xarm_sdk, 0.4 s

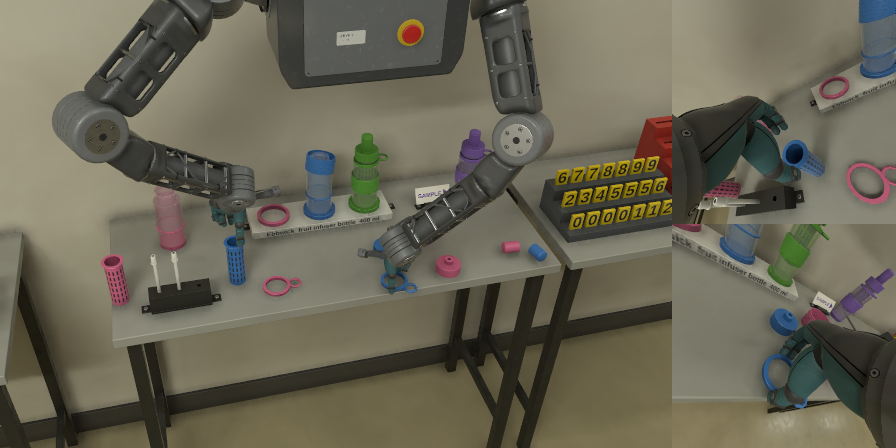R 33 -114 14, 2 -1 -100, 92 -39 2, 61, tips 15 8 124, 24 83 125, 6 85 125, -10 40 66. L 123 254 154, 0 0 -100, -97 -23 0, 66, tips 15 -7 124, 24 -87 125, 7 -87 125, -10 -41 66. Base. Camera -1210 346 1213, 76 -19 -62, -23 -97 1
right.set_servo_cartesian([33.5, -113.8, 14.2, 178.8, 0.3, 67.0])
right.set_gripper_position(543)
right.move_thumb(15.2, 8.1, 124.3)
right.move_index(23.5, 83.5, 125.4)
right.move_middle(6.5, 85.4, 124.9)
right.move_ring(-9.8, 40.1, 65.9)
left.set_servo_cartesian([122.7, 253.7, 153.9, -179.7, 0.0, -76.9])
left.set_gripper_position(580)
left.move_thumb(15.0, -6.8, 124.5)
left.move_index(23.8, -87.3, 125.4)
left.move_middle(6.5, -87.4, 125.0)
left.move_ring(-9.8, -40.7, 66.0)
base.move(0.0, 0.0, 0.0)

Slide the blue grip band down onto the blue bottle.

right.set_servo_cartesian([58.0, -102.4, 66.4, 179.1, 0.4, 71.9])
right.set_gripper_position(390)
right.move_thumb(15.4, 18.4, 124.3)
right.move_index(23.6, 81.2, 125.5)
right.move_middle(6.5, 81.3, 124.8)
right.move_ring(-9.8, 40.0, 62.9)
left.set_servo_cartesian([122.3, 253.8, 154.1, -179.7, 0.0, -76.9])
left.set_gripper_position(584)
left.move_thumb(15.0, -6.5, 124.4)
left.move_index(23.8, -86.7, 125.3)
left.move_middle(6.6, -87.0, 125.0)
left.move_ring(-9.8, -40.7, 65.6)
